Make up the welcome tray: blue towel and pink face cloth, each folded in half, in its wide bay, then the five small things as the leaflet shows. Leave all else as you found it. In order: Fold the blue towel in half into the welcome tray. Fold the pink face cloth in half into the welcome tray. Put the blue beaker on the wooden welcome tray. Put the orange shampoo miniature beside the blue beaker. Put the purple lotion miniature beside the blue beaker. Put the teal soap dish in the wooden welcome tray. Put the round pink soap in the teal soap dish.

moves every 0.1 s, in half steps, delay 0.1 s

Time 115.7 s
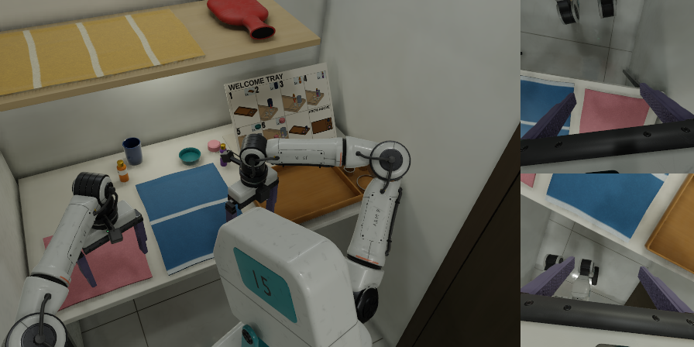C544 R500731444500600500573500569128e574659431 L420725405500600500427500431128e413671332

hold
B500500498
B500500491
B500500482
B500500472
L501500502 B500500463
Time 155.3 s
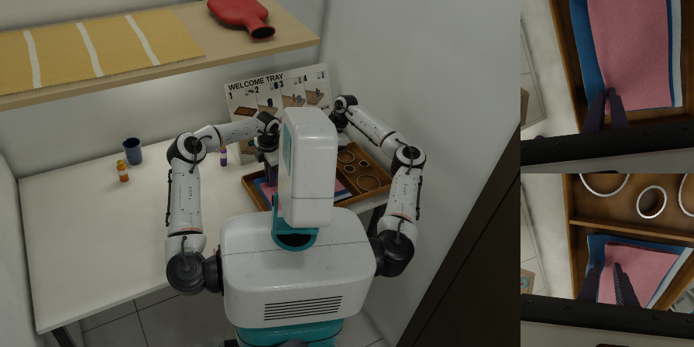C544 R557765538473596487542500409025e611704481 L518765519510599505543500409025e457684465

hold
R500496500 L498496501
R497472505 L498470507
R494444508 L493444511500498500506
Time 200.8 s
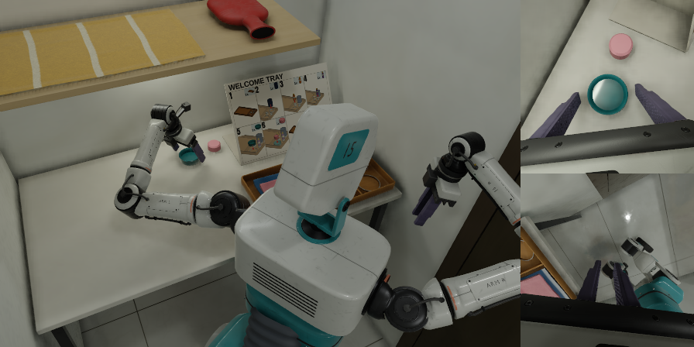C544 R615727448485599502487500401025e654683381 L443768559521592535586500449109e415733466

L500500500
L500500500500500500460
L500500500500500500460
L500500500500500500460
hold
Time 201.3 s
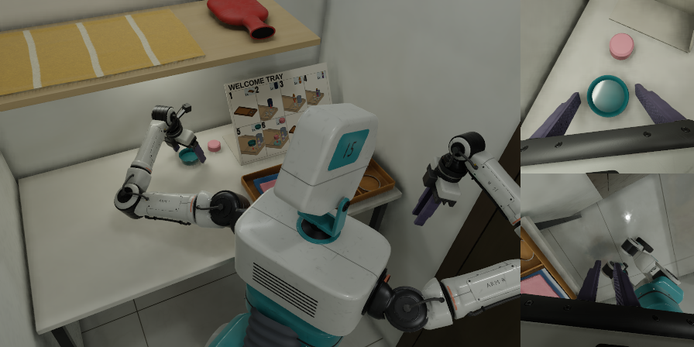C544 R615727448485599502487500401025e654683381 L443768559521591535586500449099e415733466

L500500500500500500460
L499500498500500500460
L500500500500500500490
L500500500500500500490
L500500500500500500490
hold
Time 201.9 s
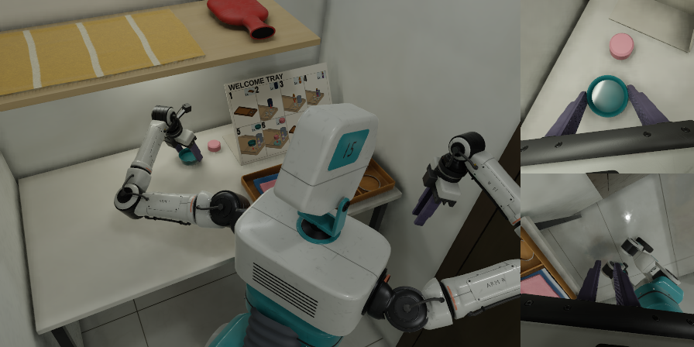C544 R615727448485599502487500401025e654683381 L443768559521591535586500449080e415733466

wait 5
L500500497
hold
hold
hold
L500458500
L502418499e504478526
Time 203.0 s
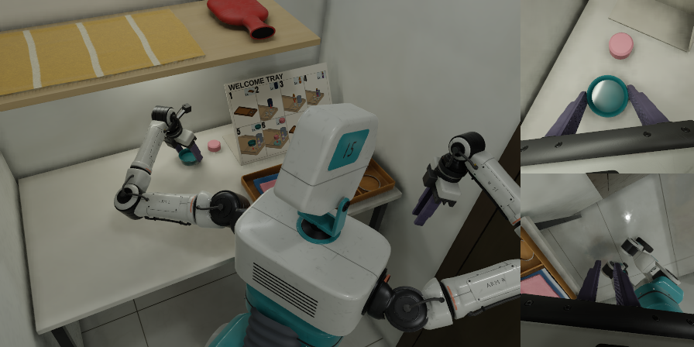C544 R615727448485599502487500401025e654683381 L443768558521591535586500449080e415732467

L515408495e507478533
L528424489500498500500e508480530
L551452480500496500500e504486517
L576474469500494500500e502492509
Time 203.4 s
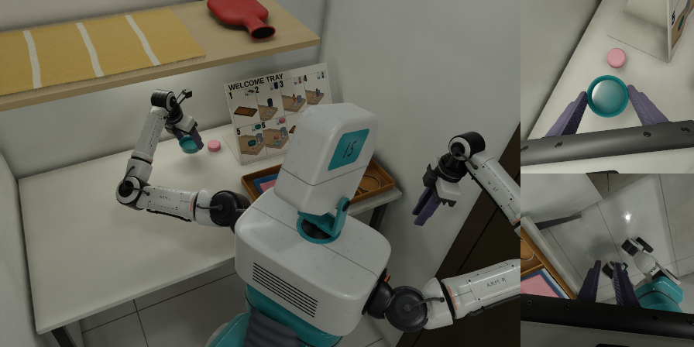C544 R615727448485599502487500401025e654682381 L447750557520591535587500450080e416728472

L592490463500492500500e503494510
L600498460499492498500e505490515
L604500459499494498500e506484519
L604500459499494498500e508476525
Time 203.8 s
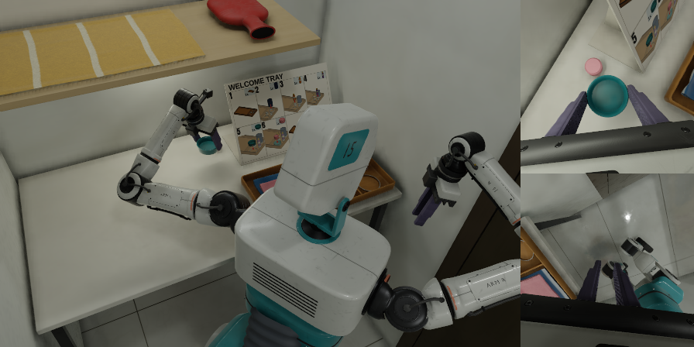C544 R615727448485599502487500401025e654683381 L467748548517591536590501456080e417726475

L604498459499494498500e510470533
L604500459499494498500
L604502461499494498500
L605498463500494497500
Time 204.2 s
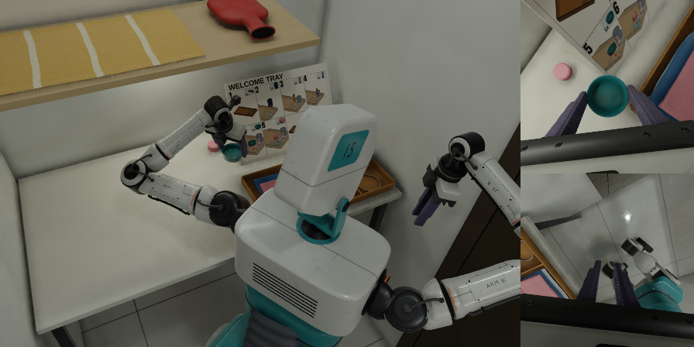C544 R615727448485599502487500401025e654683381 L490748539515592537592501460080e421717484

L605498463500494497500
L605500466499494498500e557430564
L606500470499494498500e571424565
L607498472500492500500e587422565
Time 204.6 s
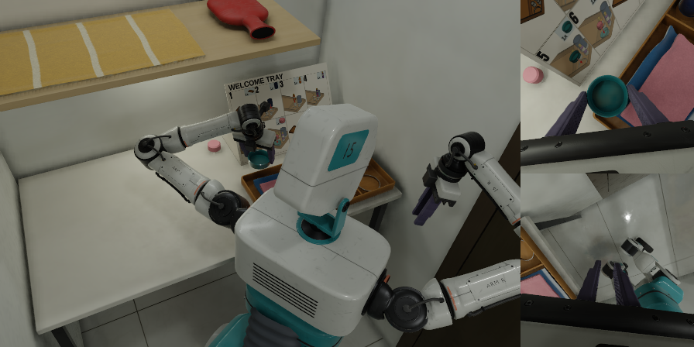C544 R615727448485599502487500401025e654682381 L513748532514592538594500465080e433702498

L607500472500492500500e597428559
L607498474500494497500e604436548
L607498477500494497500e609446538
L609498480500494497500e618454531
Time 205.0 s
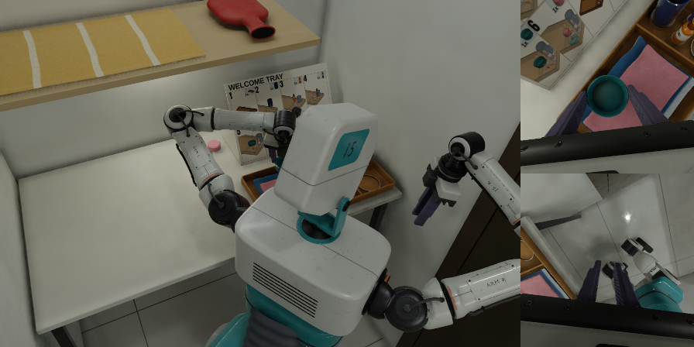C544 R615727448486599502487500401025e654682381 L536748525511591539596501471080e457688509

L609500480500494500500e619462522
L608500479499494498500e618468512
L608498479500494497500
L609498480502496499500
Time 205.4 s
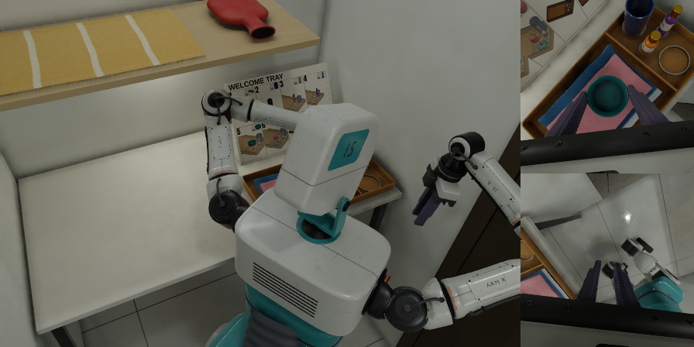C544 R615727448485599502487500401025e654682381 L560748521509592539597501476080e484680512

L609498480502496499500
L608498482500494497500
L608498482500494497500
L601498482502494499500
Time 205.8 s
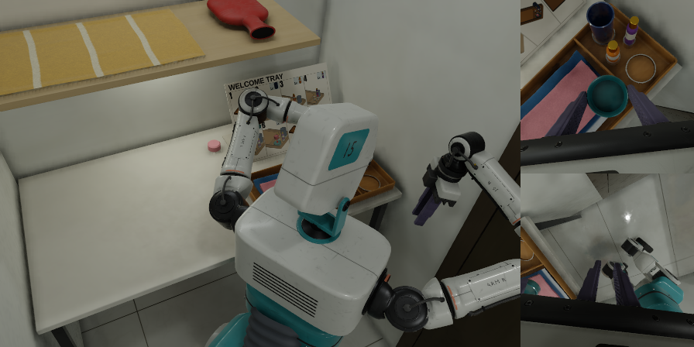C544 R615727448486599502487500401025e654682381 L583748516507592539598501480080e509680508

L562498489
L521498497
hold
hold
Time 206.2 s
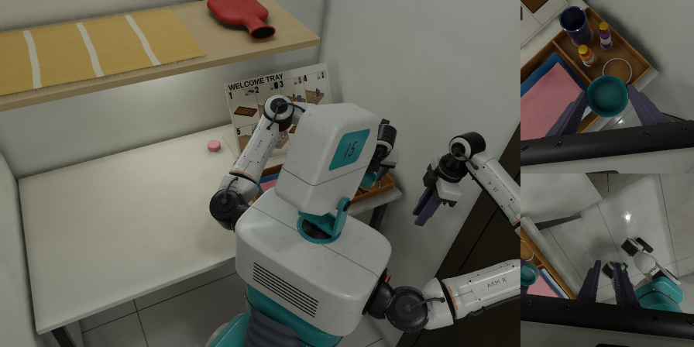C544 R615727448485599502487500401025e654682381 L595748513507591540598500482080e517681505

hold
hold
L498498504
hold
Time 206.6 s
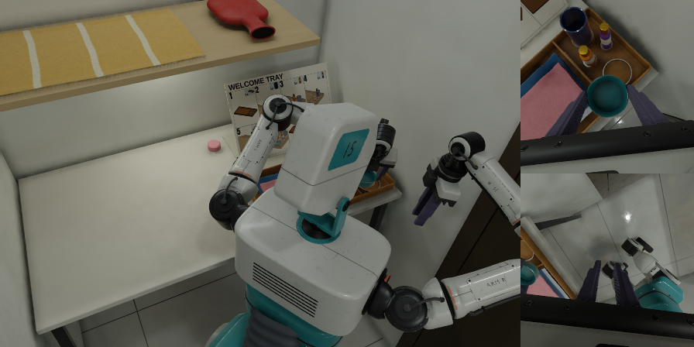C544 R615727448485599502487500401025e654682381 L594748514507592540598500482080e517681505

L500498503
hold
hold
L522500529
L544502555
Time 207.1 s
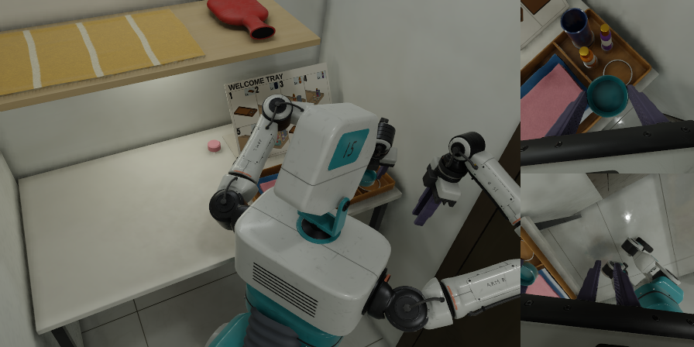C544 R615727448485599502487500401025e654682381 L595748515507591540598500482080e518681505

L548510559
L540522550
L524544532
L512564514
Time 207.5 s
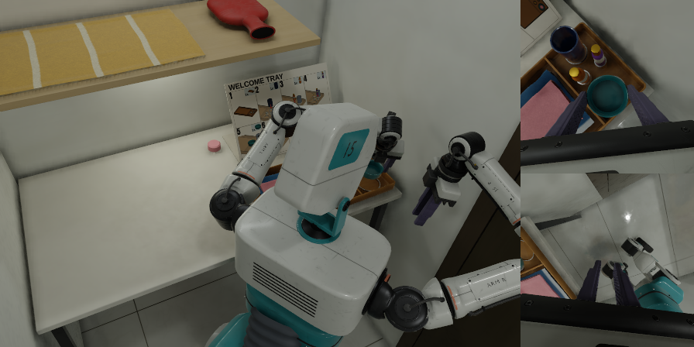C544 R615727448485599502487500401025e654682381 L604753527507592539598501482080e525687504

L504560505e504520505
L503544500
L500536500
L500534500
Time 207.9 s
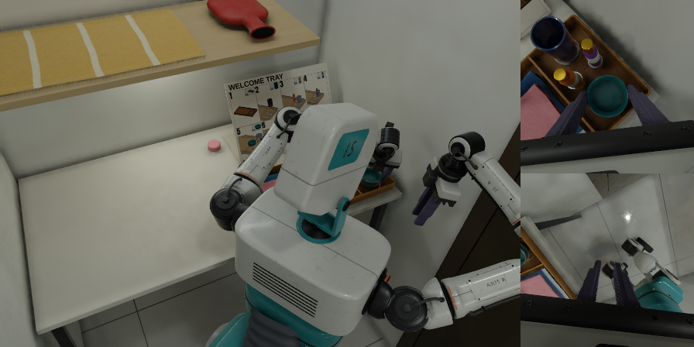C544 R615727448485599502487500401025e654683381 L605763528507591540598500482080e526692505

L500522500
hold
hold
hold
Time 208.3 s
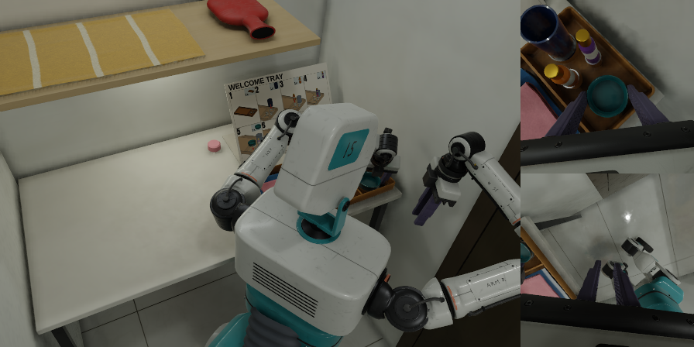C544 R615727448485599502487500401025e654683381 L605767528507591540598500482080e526693505

hold
hold
L500500497
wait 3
L500502500500500500511
hold
hold
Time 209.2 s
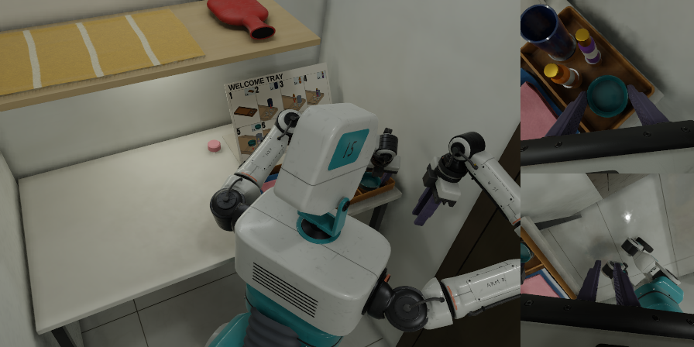C544 R615727448485599502487500401025e654683381 L605767527507591540598500482081e526693505

hold
hold
hold
L500480500
L499444498
